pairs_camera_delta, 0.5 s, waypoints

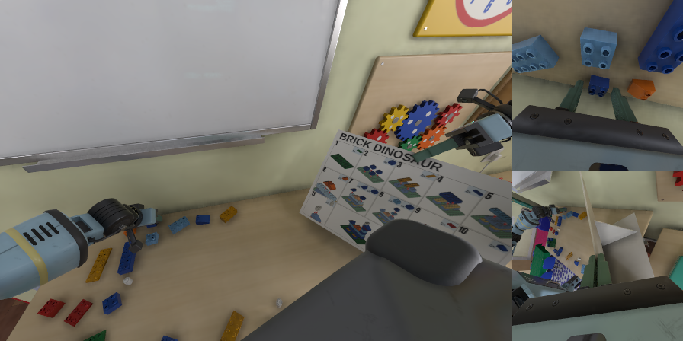R 400 -34 418, -72 46 52, 56 -6 83, 3. L -384 183 622, -11 32 94, -97 15 -17, 51. Base. Camera 565, 0 -76 -65

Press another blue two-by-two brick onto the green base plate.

R: position x=+0 y=+0 z=+0 rotation rx=-0.2 ry=-0.1 rz=+0.2 grip=-3 | L: position x=+0 y=+1 z=-1 grip=-51 | base forward=+0 left=+0 turn_left=+0.0
